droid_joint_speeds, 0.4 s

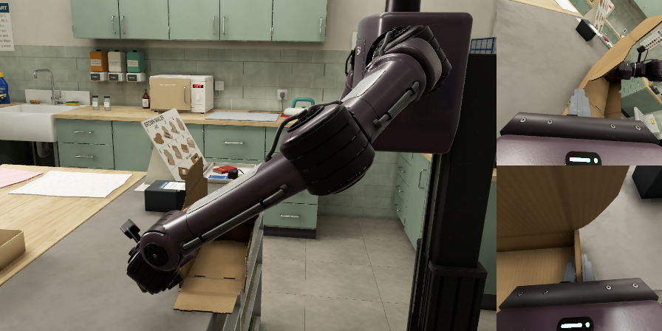R joints 17 40 -70 108 24 -59 52, 465 -103 31, 67 2 -74, 4 -100 1, 8. L joints 55 59 -92 76 -21 48 73, 509 202 86, 16 -89 -42, -76 -38 53, 0. Torso joints 863. Base. Camera 241 996 517, 13 -96 -26, -99 -14 2

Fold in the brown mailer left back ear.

[0.00, 0.00, 0.00, 0.00, 0.00, 0.00, 0.00, 0.96, -0.18, -0.05, 0.22, 0.29, -0.08, -0.87, 0.81, 1.00, 0.000, 0.000, 0.000, 0.000]
